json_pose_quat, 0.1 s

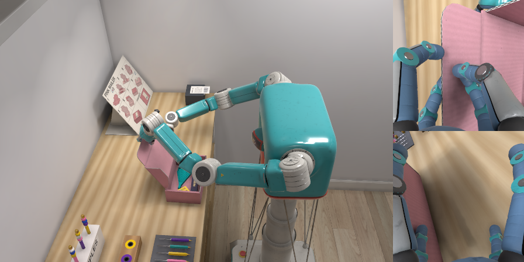R 601 -122 930, 27 87 -41, 22 -47 -85, 126, tips 0 -73 123, 73 0 123, 0 73 123, -73 0 123. L 618 -72 1104, 30 -51 -80, -83 -56 5, 6, tips 0 0 120, 30 0 123, 0 -20 123, -10 0 123. Base. Camera 268 1186 2196, 8 -76 -64, -100 -6 -5
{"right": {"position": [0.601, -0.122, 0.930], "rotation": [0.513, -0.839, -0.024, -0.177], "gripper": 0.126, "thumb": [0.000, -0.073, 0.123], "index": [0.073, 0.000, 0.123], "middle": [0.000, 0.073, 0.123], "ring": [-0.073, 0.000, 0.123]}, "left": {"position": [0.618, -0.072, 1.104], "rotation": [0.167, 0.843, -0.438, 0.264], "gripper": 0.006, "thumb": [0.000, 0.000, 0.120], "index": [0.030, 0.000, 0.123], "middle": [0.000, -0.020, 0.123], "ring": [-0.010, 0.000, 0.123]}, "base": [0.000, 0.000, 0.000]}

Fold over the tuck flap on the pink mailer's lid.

{"left": {"position": [0.600, -0.071, 1.110], "rotation": [0.160, 0.839, -0.445, 0.271], "gripper": 0.000, "thumb": [0.000, 0.001, 0.120], "index": [0.024, 0.000, 0.121], "middle": [0.000, -0.015, 0.121], "ring": [-0.006, 0.000, 0.121]}}
